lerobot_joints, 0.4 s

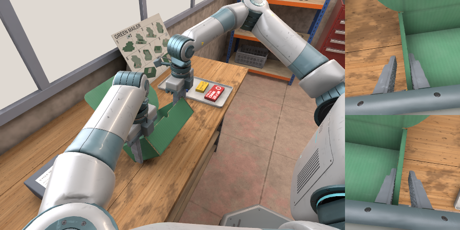R joints 117 26 -108 103 -67 79 -108, 570 -87 88, 0 1 -100, 0 -100 -1, 27. L joints 110 36 -99 106 106 -89 69, 572 162 86, 0 0 -100, -1 -100 0, 27. Torso joints 558. Base. Camera 294 458 606, 37 -65 -66, -87 -49 0
{"right_j1.pos": 117.2, "right_j2.pos": 25.6, "right_j3.pos": -108.0, "right_j4.pos": 103.2, "right_j5.pos": -67.5, "right_j6.pos": 79.0, "right_j7.pos": -108.2, "right_grip.pos": 21, "left_j1.pos": 110.2, "left_j2.pos": 35.7, "left_j3.pos": -98.7, "left_j4.pos": 105.9, "left_j5.pos": 106.4, "left_j6.pos": -88.9, "left_j7.pos": 68.5, "left_grip.pos": 21, "t1.pos": 557.7, "forward.pos": 0.0, "left.pos": 0.0, "turn_left.pos": 0.0}

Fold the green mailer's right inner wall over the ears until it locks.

{"right_j1.pos": 116.4, "right_j2.pos": 26.0, "right_j3.pos": -109.1, "right_j4.pos": 104.0, "right_j5.pos": -68.7, "right_j6.pos": 78.2, "right_j7.pos": -108.2, "right_grip.pos": 19, "left_j1.pos": 109.1, "left_j2.pos": 36.7, "left_j3.pos": -98.9, "left_j4.pos": 106.4, "left_j5.pos": 105.3, "left_j6.pos": -88.0, "left_j7.pos": 68.1, "left_grip.pos": 18, "t1.pos": 557.5, "forward.pos": 0.2, "left.pos": 0.1, "turn_left.pos": 0.0}
